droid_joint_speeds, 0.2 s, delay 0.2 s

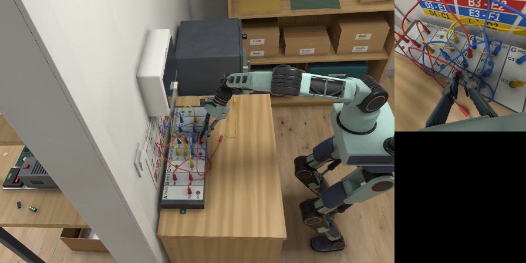R joints -21 62 -53 97 -81 -64 64, 658 -30 835, 44 37 -82, 63 -77 -1, 13. Torso joints 327. Base. Camera 506 942 2005, 12 -65 -75, -99 -7 -10

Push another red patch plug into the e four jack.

[-0.07, -0.11, -0.17, 0.11, -0.06, -0.12, 0.00, 0.80, 0.009, 0.000, 0.000, 0.00]
